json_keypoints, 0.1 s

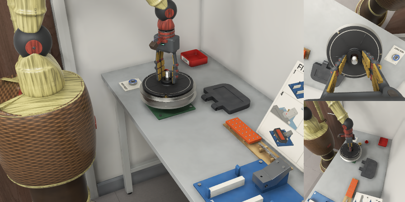R 519 43 140, -1 0 -100, -65 76 0, 55. Base. Camera 192 -1284 874, 16 83 -53, 97 -22 -5
{"arm": {"points": [519.9, 43.7, 259.6, 543.5, 14.6, 139.5, 494.8, 72.2, 139.7]}, "base": [0.0, 0.0, 0.000]}

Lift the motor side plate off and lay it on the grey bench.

{"arm": {"points": [519.9, 43.5, 291.1, 540.4, 18.0, 171.0, 497.9, 68.4, 171.1]}, "base": [0.1, 0.2, 0.000]}
